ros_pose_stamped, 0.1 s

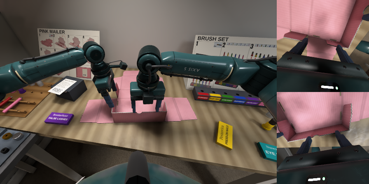R 395 -31 874, 1 0 -100, 4 -100 0, 80. L 480 114 861, 0 -16 -99, -100 -3 1, 96. Base. Head 0 42. Camera 112 0 1218, 74 0 -67, -1 -100 0
right_pose: {position: {x: 0.3953, y: -0.0310, z: 0.8735}, orientation: {x: 1.000, y: 0.019, z: 0.003, w: 0.000}}
right_gripper: {position: 0.0796}
left_pose: {position: {x: 0.4800, y: 0.1144, z: 0.8614}, orientation: {x: 0.715, y: -0.694, z: 0.054, w: 0.059}}
left_gripper: {position: 0.0960}
base: {forward: 0.0000, left: 0.0000, turn_left: 0.000}
head: {pan: -0.006, tilt: 0.733}

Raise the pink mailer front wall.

right_pose: {position: {x: 0.3936, y: -0.0295, z: 0.8598}, orientation: {x: 1.000, y: 0.018, z: -0.001, w: 0.000}}
left_pose: {position: {x: 0.4797, y: 0.1143, z: 0.8556}, orientation: {x: 0.716, y: -0.694, z: 0.056, w: 0.054}}
left_gripper: {position: 0.0962}
